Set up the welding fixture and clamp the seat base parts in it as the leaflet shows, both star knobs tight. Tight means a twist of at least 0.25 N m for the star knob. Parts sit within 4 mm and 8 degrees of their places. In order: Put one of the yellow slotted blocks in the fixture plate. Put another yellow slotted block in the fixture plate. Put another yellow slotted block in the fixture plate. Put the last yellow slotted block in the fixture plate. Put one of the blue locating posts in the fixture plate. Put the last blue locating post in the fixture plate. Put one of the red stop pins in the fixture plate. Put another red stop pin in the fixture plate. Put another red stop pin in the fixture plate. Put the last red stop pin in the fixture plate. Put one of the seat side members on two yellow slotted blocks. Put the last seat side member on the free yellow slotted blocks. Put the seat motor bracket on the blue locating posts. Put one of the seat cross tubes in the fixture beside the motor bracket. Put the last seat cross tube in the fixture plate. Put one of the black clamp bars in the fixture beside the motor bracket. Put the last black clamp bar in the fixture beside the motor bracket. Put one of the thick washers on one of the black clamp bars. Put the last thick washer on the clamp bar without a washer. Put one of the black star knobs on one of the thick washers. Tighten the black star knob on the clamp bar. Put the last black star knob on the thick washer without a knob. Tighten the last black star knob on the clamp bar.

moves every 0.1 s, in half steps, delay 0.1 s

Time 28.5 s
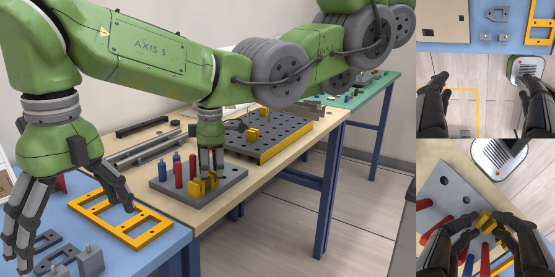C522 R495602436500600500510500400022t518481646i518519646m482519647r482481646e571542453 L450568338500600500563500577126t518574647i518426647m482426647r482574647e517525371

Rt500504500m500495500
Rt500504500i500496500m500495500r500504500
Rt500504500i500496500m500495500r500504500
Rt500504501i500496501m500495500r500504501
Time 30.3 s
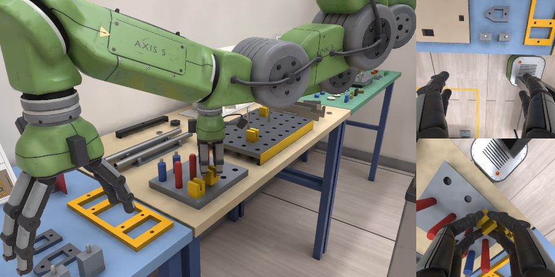C522 R495598436500600500510500400004t519490646i518511646m482509646r482490646e571542453 L450568338500600500563500577126t518574647i518426647m482426647r482574647e517525371

R504454502
R505440509
R510426526
R516420547e504464515
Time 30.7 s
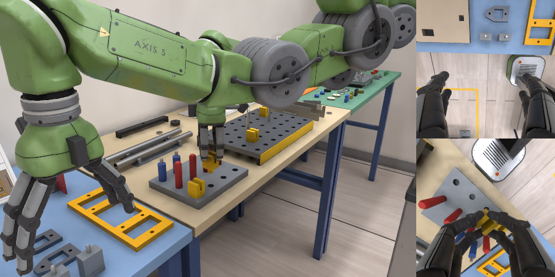C522 R496587437499600500510500400004t519490646i518510646m482509646r482490646e571539453 L450568338500600500563500577126t518574647i518426647m482426647r482574647e517525371

R524432570
R529452587
R531470597
R531480602
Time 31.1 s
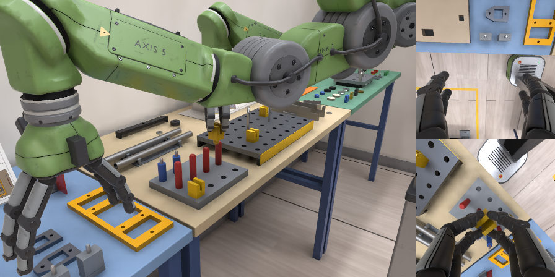C522 R500574453499600500510500400004t519490646i518510646m482509646r482490646e575533458 L450568338500600500563500577126t518574647i518426647m482426647r482574647e517525371

R531486602
R533486602
R538486600
R544486598i501479489m501480490r501521490
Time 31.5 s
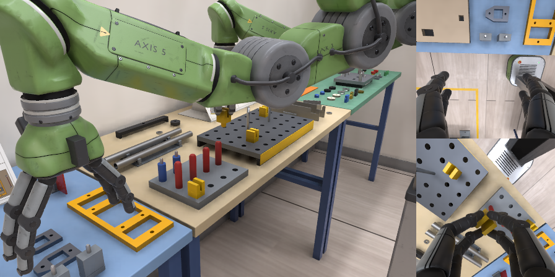C522 R507571476499600499510499400004t519491646i518510646m482508646r482490646e580531465 L450568338500600500563500577126t518574647i518426647m482426647r482574647e517525371

R549486596
R552486595
R557486593
R563486590
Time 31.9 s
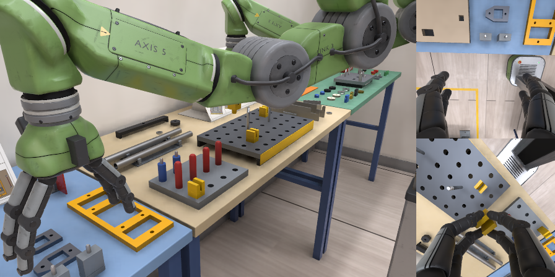C522 R517567496499600499510499400004t519491646i518510646m482509646r482490646e585529470 L450568338500600500563500577126t518574647i518426647m482426647r482574647e517525371

R567486585
R571486580
R577486578
R579486573
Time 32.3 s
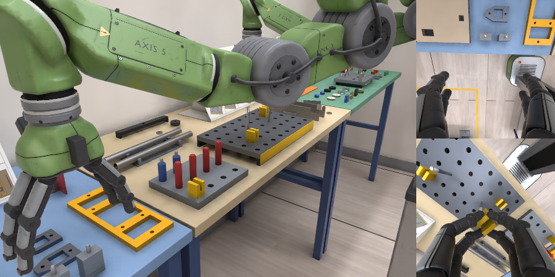C522 R529565513499600499510500400004t519491646i518510646m482508646r482490646e591526473 L450568338500600500563500577126t518574647i518426647m482426647r482574647e517525371

R583488570t498514494i501479489m501480490r501521490
R586490567i501479489m501480490r501521490e518498508
R587496565i501479489m501480490r501521490e517502510
R588506563i501479489m501480490r501521489e515502511
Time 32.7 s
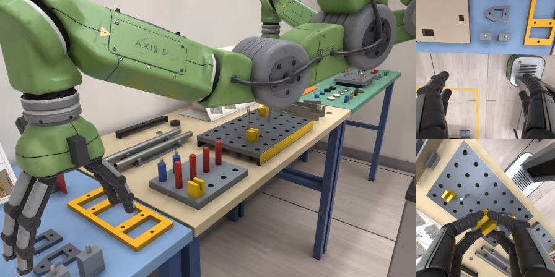C522 R548562530499600500510500400004t519491646i518510646m482509646r482490646e596524474 L450568338500600500564500577126t518574647i518426647m482426647r482574647e517525371

R585524560i501479489m501480490r501521489
R578546555i501479489m501480490r501521489
R563568546i501479489m501480490r501521489
R546582534i501479489m502480490r501521489e510534502
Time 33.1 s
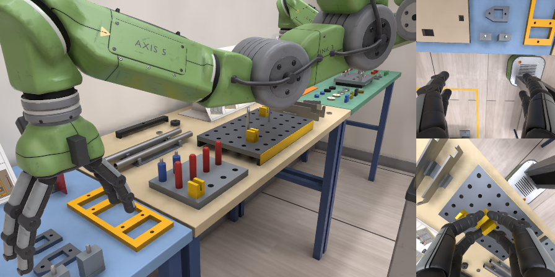C522 R565569543499600499510499400004t519491646i518510646m482509646r482490646e599527477 L450568338500600500563500577126t518574647i518426647m482426647r482574647e516525371

R530584520i502479489m502480490r502521489
R517576510t498514493i502479489m502480490r502521489 L503498499
R509560504i502479489m502480490r502521489
R504542502i502479489m502480490r502521489
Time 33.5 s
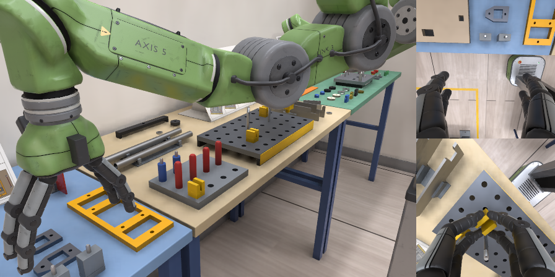C522 R570586547500600499510499400004t519491646i518510646m482509646r482490646e601534477 L450568338500600500564500577126t518574647i518426647m482426647r482574647e517525371

R503526499i502479489m502480490r502521489
R503512499i502479489m502480490r502521489
R503504499i502479489m502480490r502521489
Ri502479489m502480490r502521489
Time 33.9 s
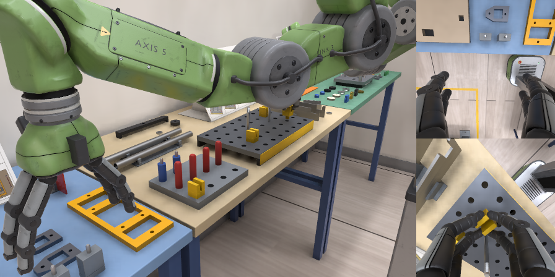C522 R571591547500600500510500400004t519491646i518510646m482509646r482490646e601537477 L450568338500600500563500577126t518574647i518426647m482426647r482574647e517525371

Ri502479489m502480490r502521489
Ri502479489m502480490r502521489
R503500499500498500500i502479489m502480490r502521489
R501506498503496499500i502479489m502480490r502521489
R501512498503492499500i502479489m502480490r502521489
R501516498i502479489m502480490r502521489
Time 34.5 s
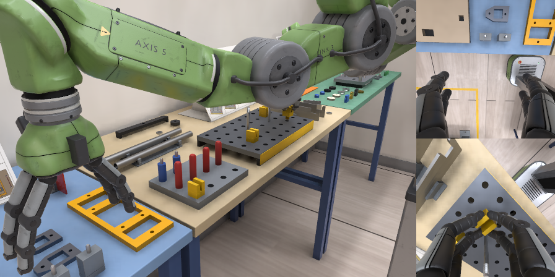C522 R571592547500600501511501401004t519491646i518510646m482509646r482490646e601537476 L450568338500600500563500577126t518574647i518426647m482426647r482574647e517525371

R503518499i502479489m502480490r502521489
R502518501i502479489m502480490r502521489
R502516501i502479489m502480490r502521489
R503510499i502479489m502480490r502521489
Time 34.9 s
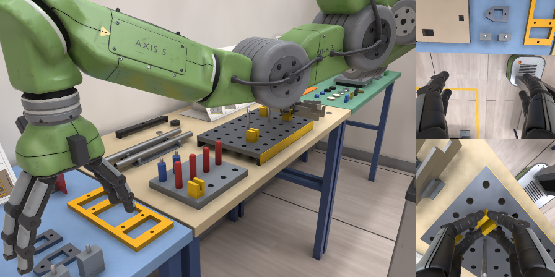C522 R570596547500600501514501401004t519491646i518510646m482509646r482490646e601539476 L450568338500600500563500577126t518574647i518426647m482426647r482574647e517525371

Ri502479489m502480490r502521489
R503502499i502479489m502480490r502521489
Ri502479489m502480490r502521489
Rt499511495i502484492m502485493r502516493
Rt500504499i501494498m501495498r501506498
Rt500499500i500501500m500501500r500499500
Rt500499500i500501500m500501500r500499500
R503502499t499498500i500501500m500501500r500498500
Rt499498500i500502500m500502500r500498500
Rt499493500i500506500m500507500r500494500
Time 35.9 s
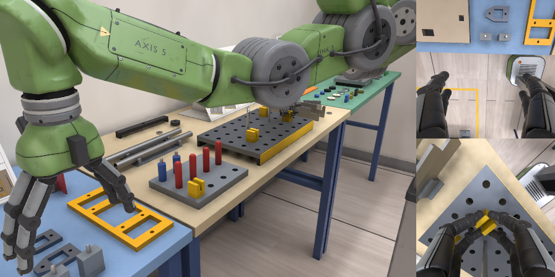C522 R570597547500600501514501401007t520489646i518512646m482510646r482488646e601539476 L450568338500600500563500577126t518574647i518426647m482426647r482574647e516525371

Rt499492500i500508500m500509500r500492500
Rt499492500i500506500m500509500
Rt500497500i500502500m500504500r500498500
hold
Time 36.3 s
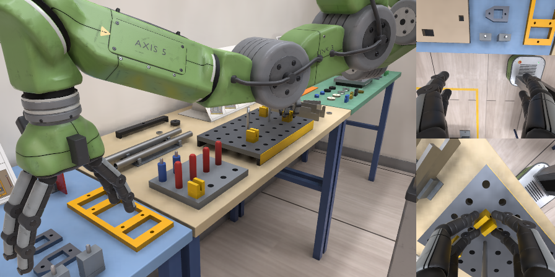C522 R570597547500600501514501401022t518481646i518519646m482518646r482481646e601539476 L450568338500600500563500577126t518574647i518426647m482426647r482574647e516525371

R503498499t500501500
R503494499t500501500
R502478501
R502460501
R499440497r500500501
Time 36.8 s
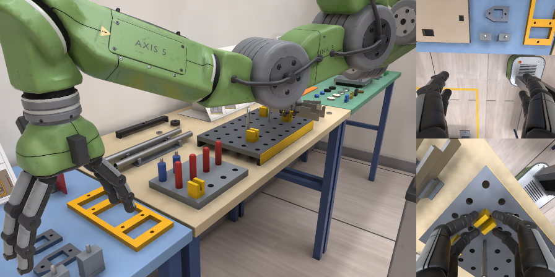C522 R570595547500600501514501401022t518481646i518519646m482520646r482481646e601538476 L450568338500600500563500577126t518574647i518426647m482426647r482574647e517525371

R494424493
R481416483
R466418469
R444436453
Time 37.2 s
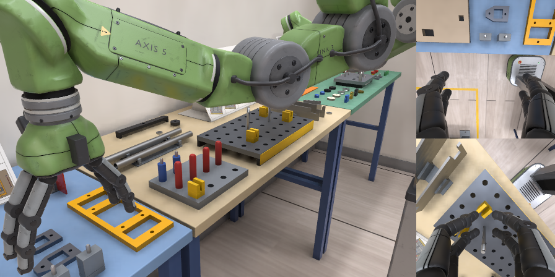C522 R568580545500600502514502401022t518481646i518519646m482520646r482481647e601533476 L450568338500600500563500577126t518574647i518426647m482426647r482574647e517525371

R429458444
R420482438
R419502435
R420510434497502501500
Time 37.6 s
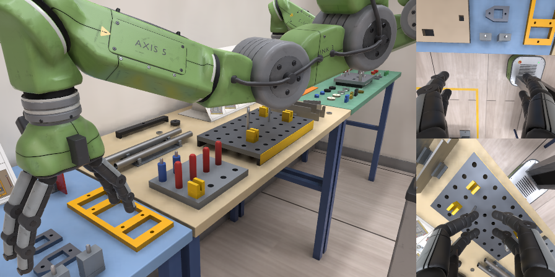C522 R554570533501600502514502401022t518481646i518519646m482520646r482481647e598529474 L450568338500600500563500577126t518574647i518426647m482426647r482574647e517525371

R420512434
R420514434
R424514431
R425514427499502502500
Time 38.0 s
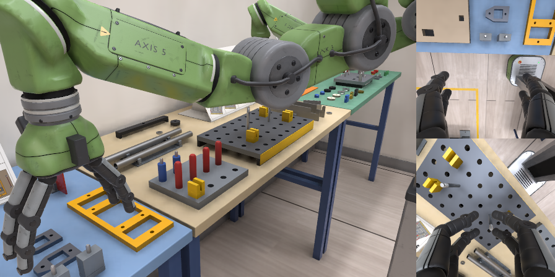C522 R536573519501600501513501401022t518481646i518519646m482520646r482481647e594532473 L450568338500600500563500577126t518574647i518426647m482426647r482574647e517525371

R429514424
R433512420
R436512417
R442514415
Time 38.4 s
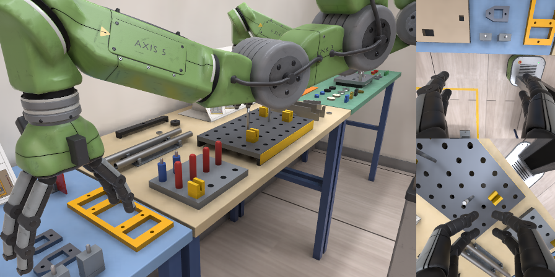C522 R520576502501600501512501401022t518481646i518519646m482520646r482481647e587534471 L450568338500600500563500577126t518574647i518426647m482426647r482574647e517525371

R445514412
R449514409498502504500
R455514405
R460512403
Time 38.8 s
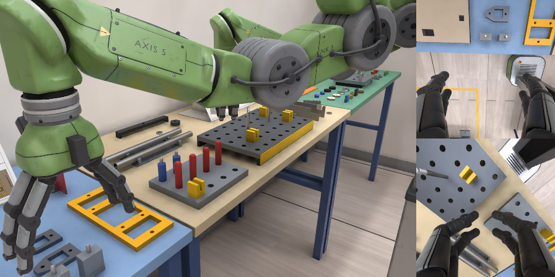C522 R507579483501600501511501401022t518481646i518519646m482520646r482481647e580537467 L450568338500600500563500577126t518574647i518426647m482426647r482574647e517525371

R463512402
R465512401497500501500
R468512400
R471512399
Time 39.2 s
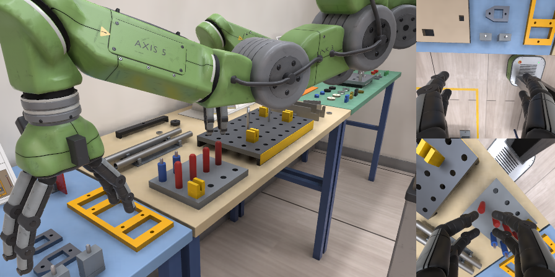C522 R498582461501600501511501401022t518481646i518519646m482520646r482481647e573538461 L450568338500600500563500577126t518574647i518426647m482426647r482574647e517525371

R471512399499502502500
R469512398
R472514402
R476524417497500503500
